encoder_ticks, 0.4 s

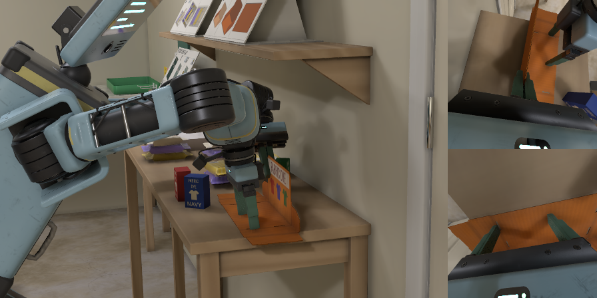R joints -32 143 65 115 95 -71 76, 493 -159 15, 12 0 -99, 3 100 0, 100. L joints 118 20 -73 82 103 -69 145, 580 -37 78, -2 -64 -77, -100 5 -1, 1. Torso joints 271. Base. Camera 116 -1609 461, 22 96 -20, 97 -23 -3
1688,3674,2786,3359,3133,1239,2914,100,3390,2279,1213,2977,3216,1264,3696,1,271,0,0,2048

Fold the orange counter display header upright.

1725,3593,2799,3397,3150,1264,2890,43,3391,2276,1210,2975,3213,1260,3696,0,270,0,0,2048
